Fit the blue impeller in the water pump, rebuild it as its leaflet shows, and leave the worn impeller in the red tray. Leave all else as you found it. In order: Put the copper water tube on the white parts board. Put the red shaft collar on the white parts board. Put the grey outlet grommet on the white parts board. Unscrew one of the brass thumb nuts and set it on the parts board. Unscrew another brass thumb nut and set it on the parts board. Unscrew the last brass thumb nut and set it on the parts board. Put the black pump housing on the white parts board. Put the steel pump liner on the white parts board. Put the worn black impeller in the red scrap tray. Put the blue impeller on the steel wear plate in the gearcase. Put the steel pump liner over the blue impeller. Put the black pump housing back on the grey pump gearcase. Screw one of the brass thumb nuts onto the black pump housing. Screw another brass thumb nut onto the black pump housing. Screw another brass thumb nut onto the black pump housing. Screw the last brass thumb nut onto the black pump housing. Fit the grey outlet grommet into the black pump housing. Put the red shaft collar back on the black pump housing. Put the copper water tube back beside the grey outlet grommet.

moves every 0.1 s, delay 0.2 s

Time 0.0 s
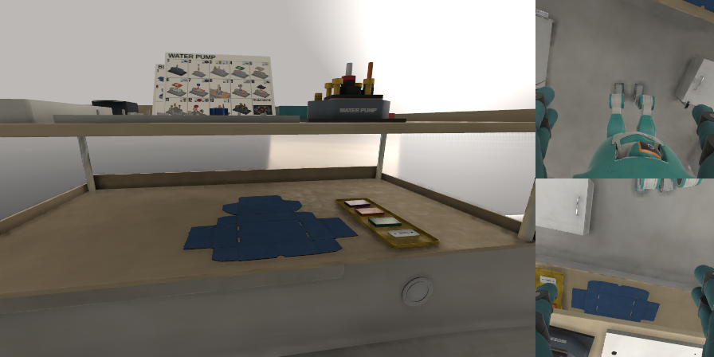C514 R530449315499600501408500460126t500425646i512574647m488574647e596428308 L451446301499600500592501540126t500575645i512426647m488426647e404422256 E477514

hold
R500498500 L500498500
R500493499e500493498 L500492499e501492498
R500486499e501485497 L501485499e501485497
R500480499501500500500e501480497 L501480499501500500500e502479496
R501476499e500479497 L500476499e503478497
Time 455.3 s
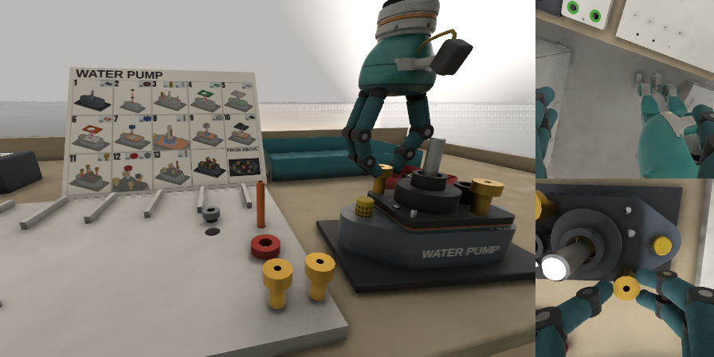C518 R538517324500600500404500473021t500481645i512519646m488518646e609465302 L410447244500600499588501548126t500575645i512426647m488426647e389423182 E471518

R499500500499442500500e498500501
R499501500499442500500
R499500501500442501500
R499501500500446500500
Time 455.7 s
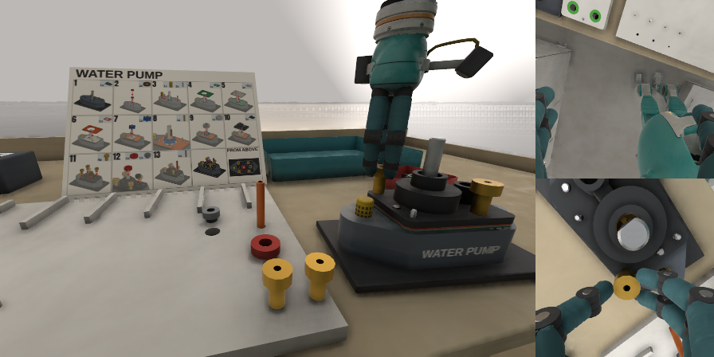C518 R538517324500600500470500404021t500480645i512519646m488519646e609466302 L410447244500600499588501548126t500575645i512426647m488426647e389423181 E471518

R500500500500467500500
R500500500500488500500
hold
hold
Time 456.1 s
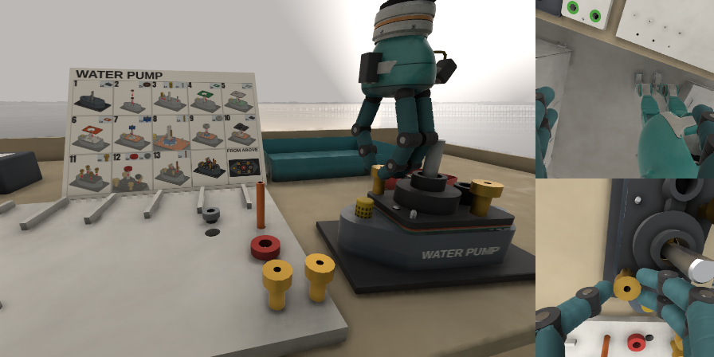C518 R537518324500600500531500405022t500480645i512519646m488519646e609467303 L410448244500600499588501548126t500575645i512426647m488426647e389423181 E471518

R500500500500501500500t500503501i500497501m500497501
R500500500500502500500i500496501
R500500500500503500500t500501500i500501500m500499500
R500500501500506500500t500503498i500497498m500498498
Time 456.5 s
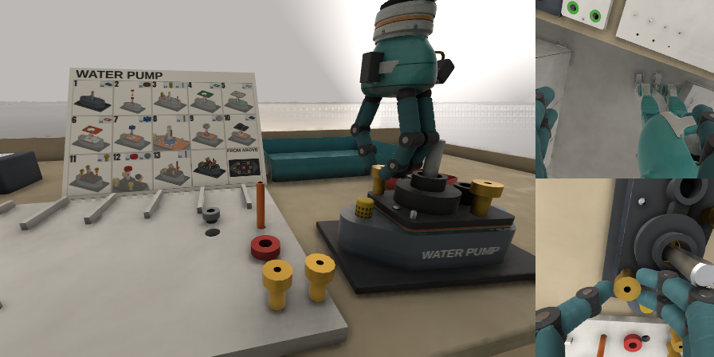C518 R537518324500600500533500405021t500481645i512519646m488519646e609467302 L410448244500600499588501548126t500575645i512426647m488426647e389423181 E471518

R500500501500516500500t500508496i500494497m500495497
R500500500500529500500t500510496i500491497m500492497
R500499500500543500500
R501499500500553500500t500509497i500491497m500492498
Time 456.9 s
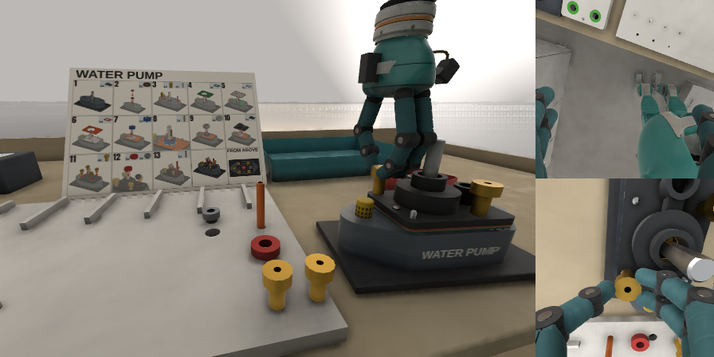C518 R537518324500600500520500402017t500483645i512518646m488518646e609467302 L410448244500600499588501548126t500575645i512426647m488426647e389423181 E471518

R500499500500557500500e501494499
R500499499501558500500t500511496i500490497m500491497
R500499499501558500500t500513495i500489497m500490497
R500500499500558500500t500515494i500488496m500489496
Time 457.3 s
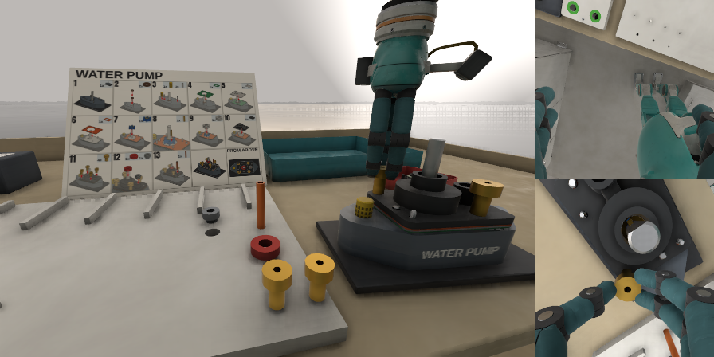C518 R538518324500600500439500421016t500484645i512517646m488516646e610465302 L410448244500600499588501548126t500575645i512426647m488426647e389423182 E471518

R500500499500559500500
R500500500500554500500t500516493
R500500500500533500500
R499499500500512500500
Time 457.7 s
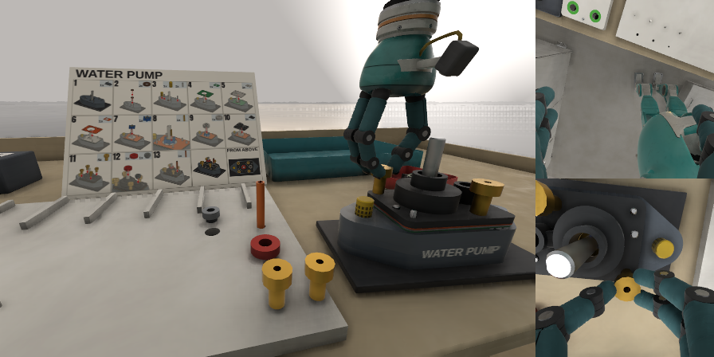C518 R538518324500600500400500497015t500484645i512516646m488516646e610464302 L410447244500600499588501548126t500575645i512426647m488426647e389423182 E471518

hold
Rt500511496i500492497m500493498
Rt500509497i500493498m500494498
R500500501500499500500t500503499i500498499m500498499
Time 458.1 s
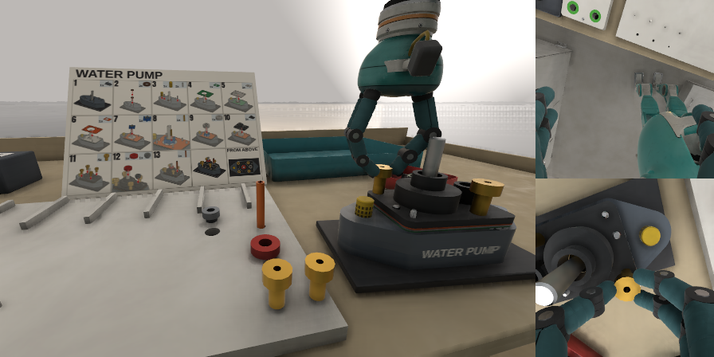C518 R538518324500600500401500517015t500483645i512516646m488516646e610464302 L410447244500600499588501548126t500575645i512426647m488426647e389423182 E471518

R500500501500496500500t500499500i500501500m500501500
R500500501500483500500t500498500i500502500m500502500
R500500501500469500500i500502500m500502500
R500500501500456500500m500502500
R500500500500446500500e500500500
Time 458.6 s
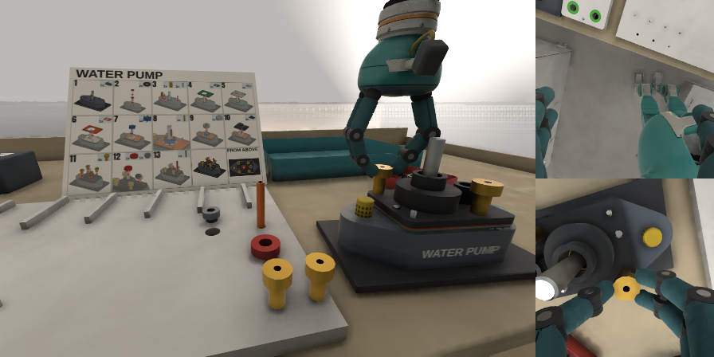C518 R538518324500600500400500505019t500481645i512518647m488517646e610464302 L410447244500600499588501548126t500575645i512426647m488426647e389423182 E471518

R499500500499442500500t500500499
R499500501499442500500
R499501501500442500500
R499500500500442500500
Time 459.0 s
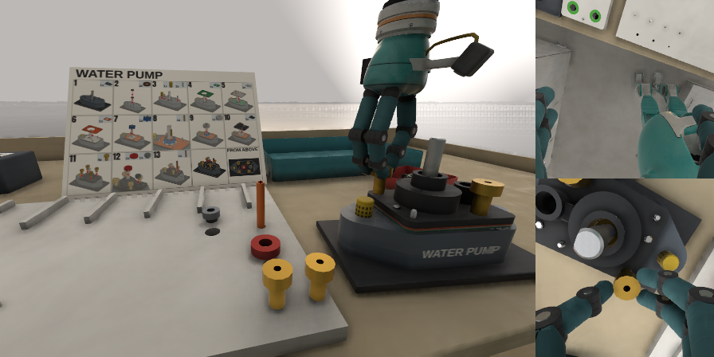C518 R538517324500600500425500434021t500481645i512519647m488519646e610465302 L410447244500600499588501548126t500575645i512426647m488426647e389423182 E471518

R499500500500441500500e498499501
R500500500500445500500
R500500500500466500500
hold
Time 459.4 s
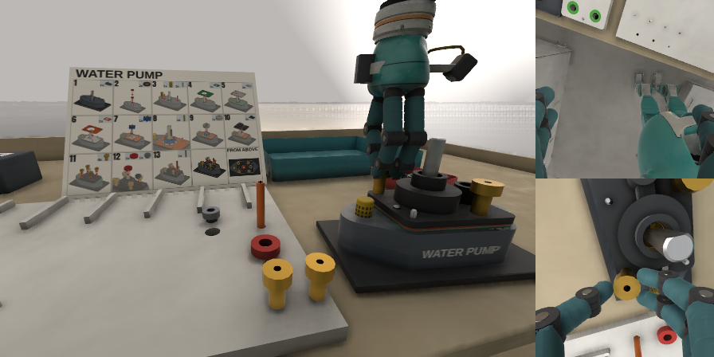C518 R537518324500600500504500400022t500481644i512520647m488519646e609466303 L410447244500600499588501548126t500575645i512426647m488426647e389423182 E471518

hold
hold
R500500500500501500500t500503501i500495500m500496500
R500500500500502500500
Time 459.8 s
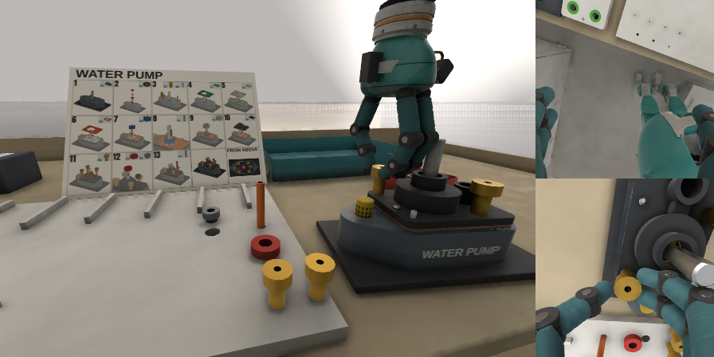C518 R537518324500600500533500406022t500481644i512520647m488519646e609466303 L410447244500600499588501548126t500575645i512426647m488426647e389423182 E471518

R500500500500503500500i500499500m500501501
R500500500500505500500t500504498i500496498m500497499
R500500500500516500500t500510495i500491496m500491496
R501500500500529500500t500515493i500487495m500487495
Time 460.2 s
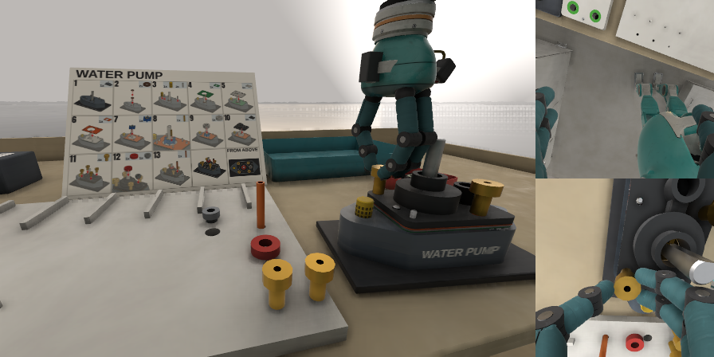C518 R537518324500600500530500404019t500482646i512518647m488519647e609466303 L410447244500600499588501548126t500575645i512426647m488426647e389423182 E471518

R501500500500543500500
R501499500500553500500t500514494i500488496m500487496
R501499500500557500500m500488496
R501499500501559500500
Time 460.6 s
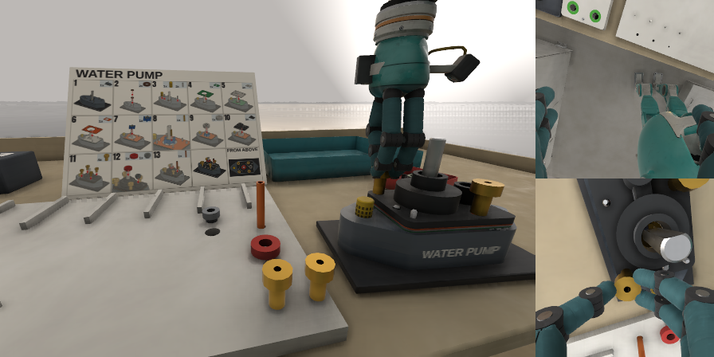C518 R538518324500600500468500405015t500484644i512516646m488516646e609466302 L410447244500600499588501548126t500575645i512426647m488426647e389423181 E471518

R501499499501559499500
R500499499500559499500
R500500499500558500500e500495499
R500499499501554500500
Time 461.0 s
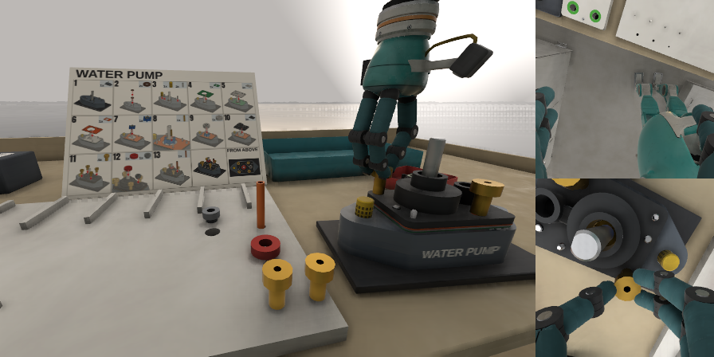C518 R538518324500600500406500465015t500483644i512516646m488516646e609465302 L410447244500600499588501548126t500575645i512426647m488426647e389423182 E471518

R500499499500534500500
R500500500500512500500
R500499500500502500500
hold
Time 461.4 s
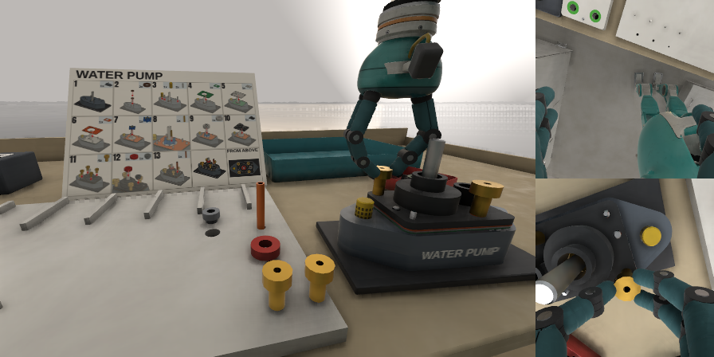C518 R538518324500600500401500517015t500483644i512515646m488516646e610464302 L410448244500600499588501548126t500575645i512426647m488426647e389423181 E471518

Rt500511495i500492497m500492497
R500499500500499500500t500504499i500497499m500497499
R500499500500495500500t500499500i500501500m500501500
R500500500500483500500t500498500i500502500m500502500
R500500501500469500500
